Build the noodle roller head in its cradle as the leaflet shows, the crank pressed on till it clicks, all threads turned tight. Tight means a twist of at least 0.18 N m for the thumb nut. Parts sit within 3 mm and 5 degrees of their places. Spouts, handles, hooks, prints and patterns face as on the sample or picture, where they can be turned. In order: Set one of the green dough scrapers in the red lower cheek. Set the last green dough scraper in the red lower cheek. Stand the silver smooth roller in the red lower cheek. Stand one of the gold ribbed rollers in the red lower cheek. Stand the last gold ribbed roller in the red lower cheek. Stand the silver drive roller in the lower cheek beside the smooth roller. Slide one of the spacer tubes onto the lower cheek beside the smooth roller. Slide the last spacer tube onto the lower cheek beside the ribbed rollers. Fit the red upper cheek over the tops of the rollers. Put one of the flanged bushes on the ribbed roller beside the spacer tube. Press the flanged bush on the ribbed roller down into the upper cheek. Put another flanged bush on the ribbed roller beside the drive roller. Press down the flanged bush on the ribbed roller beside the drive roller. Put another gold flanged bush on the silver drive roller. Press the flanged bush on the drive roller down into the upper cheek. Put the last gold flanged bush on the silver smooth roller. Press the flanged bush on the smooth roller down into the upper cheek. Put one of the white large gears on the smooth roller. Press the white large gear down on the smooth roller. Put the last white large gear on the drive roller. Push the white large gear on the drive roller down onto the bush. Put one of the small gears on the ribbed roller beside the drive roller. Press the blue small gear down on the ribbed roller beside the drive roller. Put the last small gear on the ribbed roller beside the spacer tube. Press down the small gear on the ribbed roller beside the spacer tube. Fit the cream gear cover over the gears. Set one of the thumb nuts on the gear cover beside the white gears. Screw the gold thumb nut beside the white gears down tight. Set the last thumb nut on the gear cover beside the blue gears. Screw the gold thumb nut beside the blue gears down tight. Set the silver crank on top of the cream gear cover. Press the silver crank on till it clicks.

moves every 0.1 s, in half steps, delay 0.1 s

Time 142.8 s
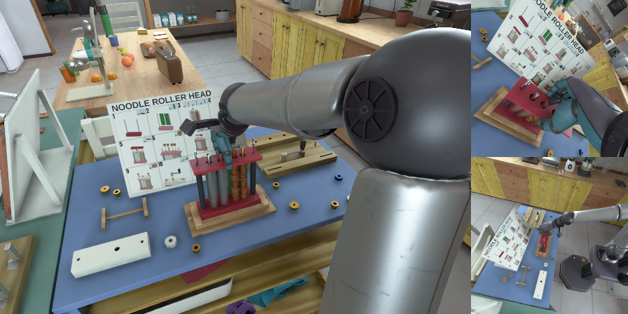C537 R488609394505600503465499593052t516512624i521579625m504579626r487575621l473590609e530522293

Rl500502500
Rl500503499
Rl500504499
Rt500518498i500493500m500494499l500502499
Rt500506500i500498500m500498500l500499500
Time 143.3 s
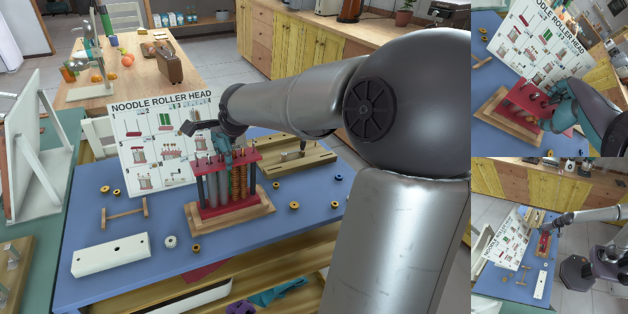C537 R488610394505600503464499593052t516512624i521579625m504579626r487575621l473593608e530522294

R502496499t500499500i500501500m500501500r500501500l500499501
R502482499t500497500i500503500m500503500r500503500l500502500
R501466497t500496500i500505500m500505500r500506500l500504499
R501456497t500496500i500505500m500506499r500509501l500501500
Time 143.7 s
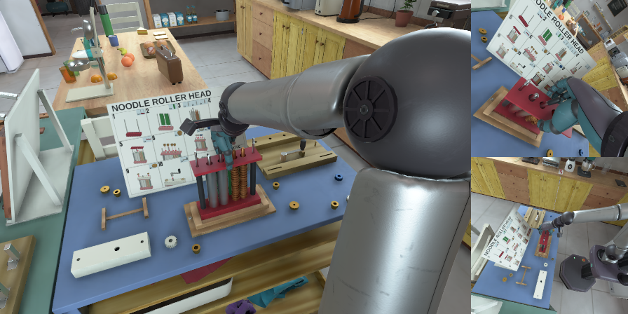C537 R488608394505600503465499593058t516509624i521582626m504582626r487577621l472595607e530522293

R501460497t500499500m500504499r500508501l500497501
R502472499i500501500m500501499l500494502
Rl500495502
hold
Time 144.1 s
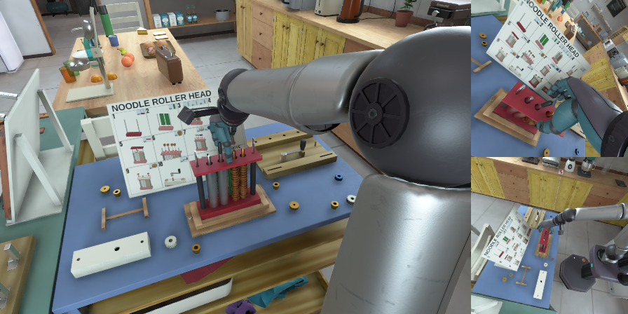C537 R488602394505600503464499593064t516507624i521586626m504586625r487586622l473588609e530521291

hold
hold
R501482497t499512500i500490500m500488500r500488500l500491500
R501460497
R502426496t500511500i500489500m500488500r500489500l500492499
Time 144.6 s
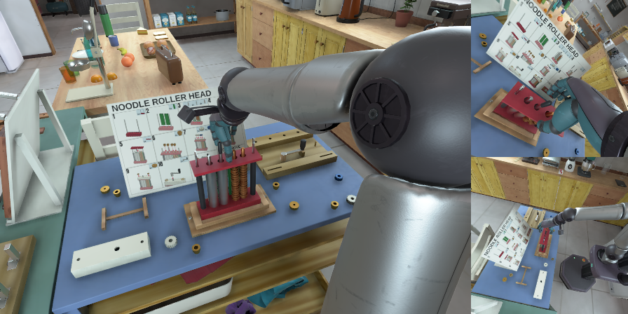C537 R488602394505600502465500593058t515510625i521583626m504583625r487583622l473585610e530521291

R503402491500496500500t500503500m500495500l500494499
R506394470500488500500t500503500i500496500l500497500
R510406443501476502500t500501500i500497500m500499500l500497500
R516454415501466502500t501508498i500494498m500497499
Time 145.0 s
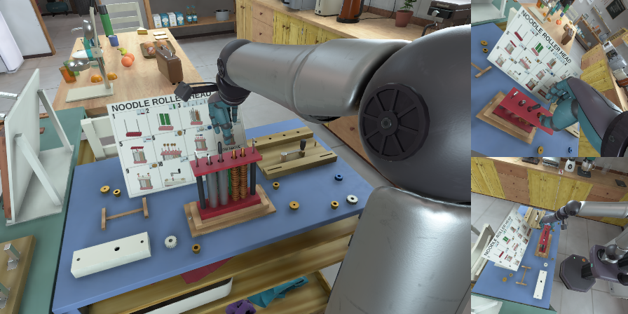C537 R489588393505600503463499593037t515520625i521572626m504572625r487572622l473575609e530519285

R515506399501458504500t500502500i500500499m500499500
R506550396501454504500
R494570403499454506500i500503501
R472576413499454506500m500501500
